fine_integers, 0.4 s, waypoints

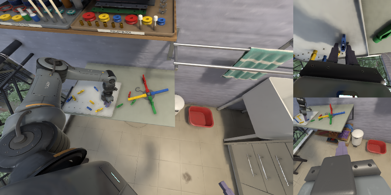R 310 -327 229, 49 76 -43, 84 -55 0, 0. L 246 516 25, -47 4 -88, -9 -100 0, 25. Base. Camera 209 40 807, 35 29 -89, 63 -77 0
30963,-32672,22881,-20204,-10930,-12737,0,24589,51628,2471,-30280,1299,7524,2534,0,0,0

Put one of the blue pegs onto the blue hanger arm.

30936,-32696,22904,-20204,-10929,-12737,0,24627,51678,2470,-30284,1300,7515,34,10,-14,1
